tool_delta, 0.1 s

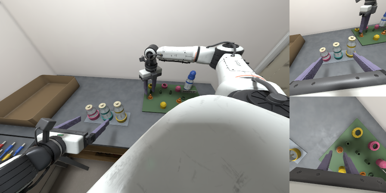R 33 446 489, -1 100 0, 87 1 49, 46. L -240 395 230, 10 57 81, 99 0 -12, 128. Base. Head -47 45. Camera 527, 0 71 70, 100 0 0

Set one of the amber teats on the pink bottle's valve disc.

R503510508499500500500 L500500500 B500500500 E501500
